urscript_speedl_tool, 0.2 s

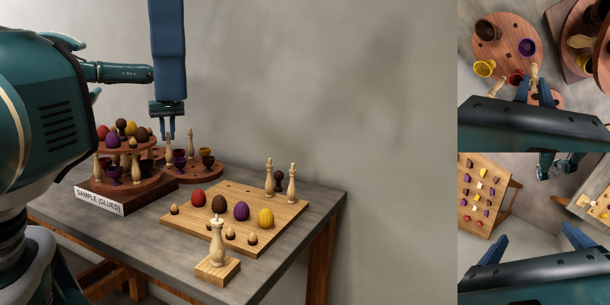R -47 36 308, 0 100 0, -13 0 99, 110. L -206 356 1191, -1 100 0, -95 -1 -30, 18. Base. Camera 492, 0 33 94, 100 1 0

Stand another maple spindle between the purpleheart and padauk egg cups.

speedl(in_tool([0.000, 0.000, 0.000, 0.00, 0.00, 0.00]), a=5) # right
rq_move(0) # right
speedl(in_tool([0.002, 0.004, 0.034, 0.00, 0.00, 0.00]), a=5) # left
rq_move(233) # left
set_base([0.000, 0.000, 0.00])
